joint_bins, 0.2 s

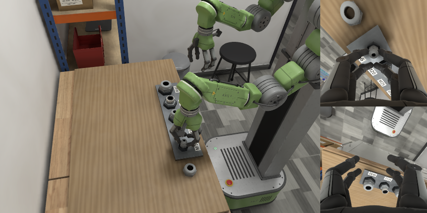R joints -20 -52 89 81 105 165 11, 349 -101 132, 0 0 -100, -39 92 0, 65, tips 18 -40 147, 18 40 147, -18 40 147, -18 -40 147. L joints 6 -2 43 74 66 -154 -154, 501 240 60, 0 0 -100, 84 -55 0, 21, tips 19 18 147, 18 -19 147, -18 -7 143, -18 8 143. Torso joints 770. Base. Camera 709 789 832, -14 -68 -72, -98 19 1

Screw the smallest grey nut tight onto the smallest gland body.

128 128 128 128 128 128 128 131 128 128 128 128 128 128 128 128 128 128 128 128 128 126 134 123 127 129 145 56 128 131 128 128 124 128 128 122 129 128 134 129 128 128 128 128
